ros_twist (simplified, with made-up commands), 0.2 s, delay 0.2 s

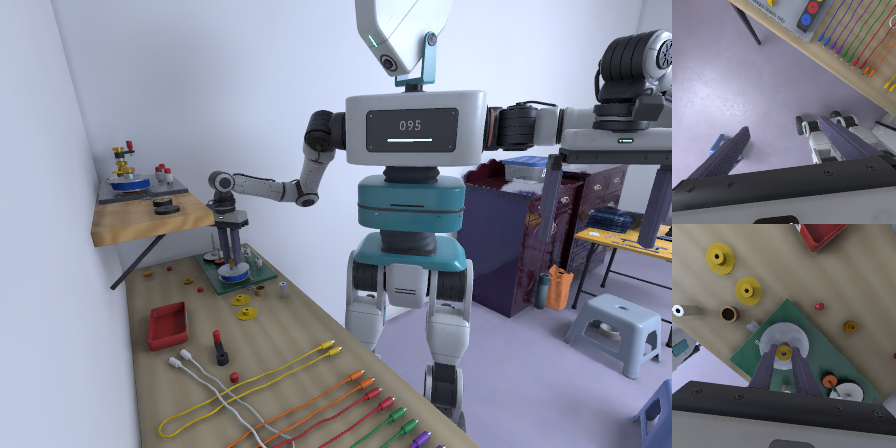R 101 -555 79, 0 0 -100, -7 -100 0, 28. L 349 311 319, 0 0 -100, 0 -100 0, 128. Base. Camera 935 51 515, -91 -27 -32, -28 96 -3

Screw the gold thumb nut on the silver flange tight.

right_twist: {linear: {x: 0.000, y: 0.000, z: 0.000}, angular: {x: 0.00, y: 0.00, z: 0.00}}
right_gripper: {position: 0.038}
left_twist: {linear: {x: 0.000, y: 0.000, z: 0.000}, angular: {x: 0.00, y: 0.00, z: 0.00}}
left_gripper: {position: 0.128}
cmd_vel: {linear: {x: 0.000, y: 0.000}, angular: {z: 0.00}}
